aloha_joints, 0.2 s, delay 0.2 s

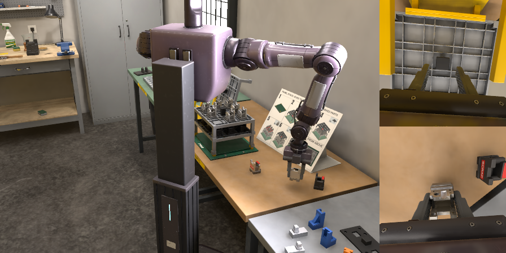R joints 48 101 -114 118 -25 -18 -94, 153 -433 62, -1 0 -100, 12 -99 0, 41. L joints 73 40 -117 58 10 19 88, 724 218 186, 66 -57 -49, 65 76 0, 50. Torso joints 925. Base. Camera -1256 -723 906, 79 45 -41, 49 -87 -2
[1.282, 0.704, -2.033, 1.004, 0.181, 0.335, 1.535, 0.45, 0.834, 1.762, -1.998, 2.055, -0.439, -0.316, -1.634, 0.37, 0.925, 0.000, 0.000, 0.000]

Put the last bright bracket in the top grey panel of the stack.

[1.283, 0.706, -2.034, 1.006, 0.180, 0.335, 1.535, 0.45, 0.772, 1.802, -1.904, 2.104, -0.470, -0.312, -2.344, 0.21, 0.924, 0.000, 0.000, 0.000]
